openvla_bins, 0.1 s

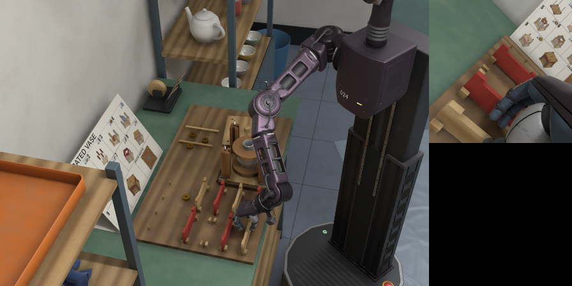R 100 267 1755, 4 74 67, -96 -15 22, 20, tips 12 23 105, 20 56 105, 6 56 105, -9 34 56, -18 33 50. Base. Camera 1468, -4 -74 -67

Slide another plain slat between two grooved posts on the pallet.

129 131 130 127 128 128 63 128 128 128 128 128 128 128 128 128 128 128 128 128 128 128 128 128 128
